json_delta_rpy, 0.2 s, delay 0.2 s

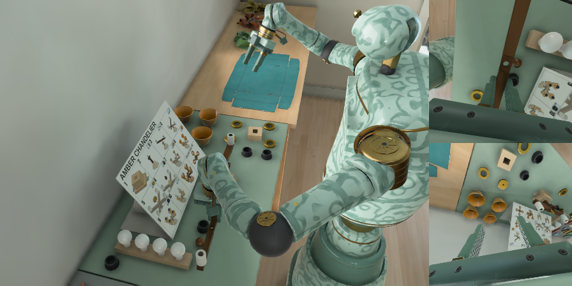R 482 -366 324, 35 33 -88, -68 73 1, 62. L 460 251 139, 1 0 -100, 100 4 1, 17. Base. Camera 246 920 1047, 22 -72 -66, -96 -27 -3

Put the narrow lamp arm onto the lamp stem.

{"left": {"position": {"x": 7.9, "y": -23.4, "z": 13.3}, "rotation": {"roll": 0.1, "pitch": 0.3, "yaw": 8.9}, "grip": 0.00}}
